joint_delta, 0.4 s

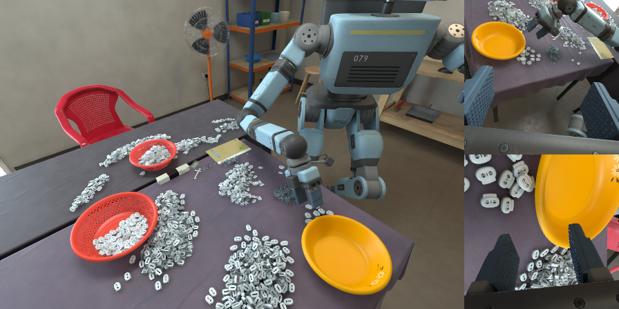R joints 30 36 -24 96 -130 74 -100, 676 -324 106, 48 32 -82, 67 47 58, 55. L joints 53 40 -42 116 -90 53 -10, 558 96 374, 24 -90 -35, -95 -30 10, 94. Torso joints 269. Camera 1162 -513 650, -79 -7 -61, -8 100 -1

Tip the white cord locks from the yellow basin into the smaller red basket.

R554521487523519645536539 L500500499500499500500500
